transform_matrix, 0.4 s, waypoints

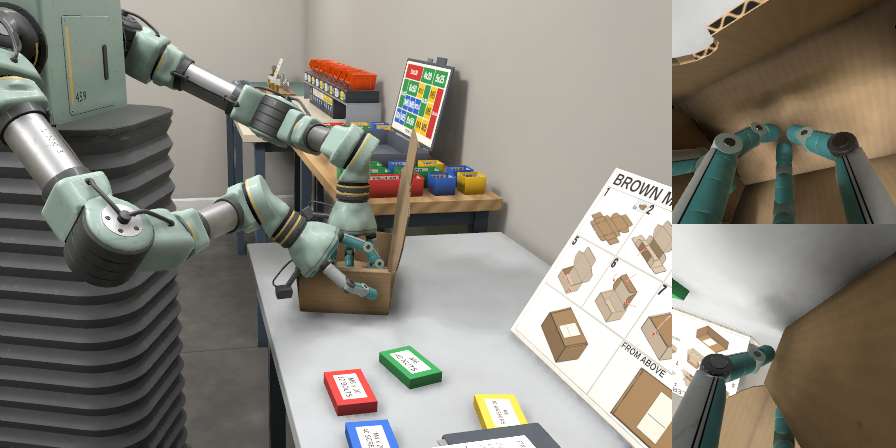R 606 -72 49, 81 10 -58, -8 99 7, 29, tips 0 -20 147, 20 12 147, -21 12 148. L 561 24 18, 1 -10 -100, -20 98 -10, 10, tips 0 12 146, 11 -7 147, -12 -7 147. Base. Camera 703 -1127 478, -14 95 -29, 99 15 2
right matrix: -0.587 -0.077 0.806 0.606 0.012 0.994 0.104 -0.072 -0.809 0.071 -0.583 0.049; gripper: 0.029; thumb: 0.000 -0.020 0.147; index: 0.020 0.012 0.147; middle: -0.021 0.012 0.148
left matrix: -0.981 -0.195 0.007 0.561 -0.195 0.976 -0.099 0.024 0.013 -0.098 -0.995 0.018; gripper: 0.010; thumb: 0.000 0.012 0.146; index: 0.011 -0.007 0.147; middle: -0.012 -0.007 0.147
base: 0.000 0.000 0.000

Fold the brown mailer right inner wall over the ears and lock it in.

right matrix: -0.589 -0.077 0.805 0.609 0.019 0.994 0.110 -0.073 -0.808 0.080 -0.584 0.041; gripper: 0.027; index: 0.019 0.009 0.146; middle: -0.021 0.009 0.147
left matrix: -0.980 -0.197 0.000 0.559 -0.196 0.975 -0.101 0.026 0.020 -0.099 -0.995 0.007; gripper: 0.019; thumb: 0.000 0.026 0.152; middle: -0.011 -0.007 0.146
